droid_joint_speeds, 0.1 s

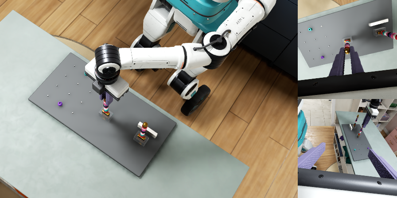R joints 80 90 -47 103 -36 88 -54, 365 -299 387, 21 80 -57, 98 -18 10, 128. L joints 97 9 -87 46 -88 97 -139, 606 106 177, 0 0 -100, -6 100 0, 15. Torso joints 355. Camera 961 460 1344, -35 -20 -91, -69 72 11

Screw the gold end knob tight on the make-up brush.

[0.00, 0.00, 0.00, -0.01, 0.00, 0.00, -0.01, 0.00, 0.00, -0.02, 0.00, -0.05, 0.00, 0.01, -0.41, 1.00, 0.000]
